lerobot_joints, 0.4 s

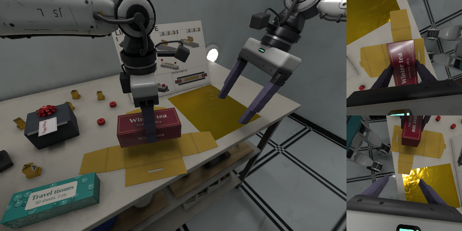R joints 124 37 -120 80 -43 80 -70, 503 -166 134, -8 34 -94, 97 24 0, 108. L joints 118 21 -106 92 -64 84 -10, 451 68 100, 0 0 -100, -97 -24 0, 74. Torso joints 269. Base. Camera 155 1 397, 76 1 -65, 1 -100 0
{"right_j1.pos": 124.0, "right_j2.pos": 36.7, "right_j3.pos": -119.7, "right_j4.pos": 80.0, "right_j5.pos": -43.5, "right_j6.pos": 80.4, "right_j7.pos": -70.1, "right_grip.pos": 84, "left_j1.pos": 118.4, "left_j2.pos": 21.2, "left_j3.pos": -106.3, "left_j4.pos": 92.3, "left_j5.pos": -63.6, "left_j6.pos": 84.1, "left_j7.pos": -10.3, "left_grip.pos": 58, "t1.pos": 269.3, "forward.pos": 0.0, "left.pos": 0.0, "turn_left.pos": 0.0}

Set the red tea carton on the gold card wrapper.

{"right_j1.pos": 123.9, "right_j2.pos": 36.7, "right_j3.pos": -119.7, "right_j4.pos": 79.9, "right_j5.pos": -43.5, "right_j6.pos": 80.4, "right_j7.pos": -70.1, "right_grip.pos": 84, "left_j1.pos": 117.0, "left_j2.pos": 21.3, "left_j3.pos": -107.1, "left_j4.pos": 93.4, "left_j5.pos": -65.1, "left_j6.pos": 82.4, "left_j7.pos": -9.7, "left_grip.pos": 55, "t1.pos": 269.2, "forward.pos": 0.4, "left.pos": 0.0, "turn_left.pos": 0.0}
